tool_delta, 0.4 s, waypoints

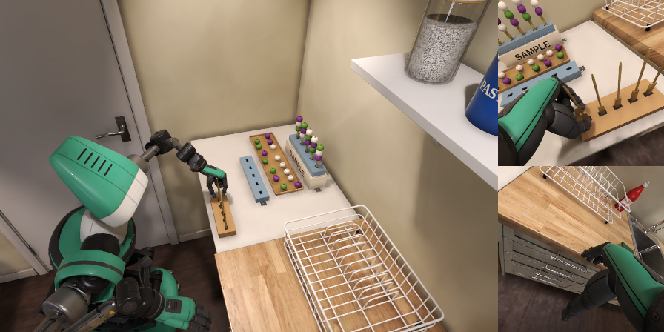R -172 896 354, 0 100 0, 100 0 8, 96, tips 15 -12 123, 21 106 124, 4 106 125, -13 107 122, -28 104 102. L -120 950 876, 8 94 -33, -97 0 -25, 9, tips 15 -29 125, 15 -62 126, 6 -43 74, -10 -40 66, -22 -39 60. Base. Camera 988, 0 67 74, 100 0 0

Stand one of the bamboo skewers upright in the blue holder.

R500500500 L500499505500500500491t500493500i501511500m500500501r500500500l500499500 B500500500
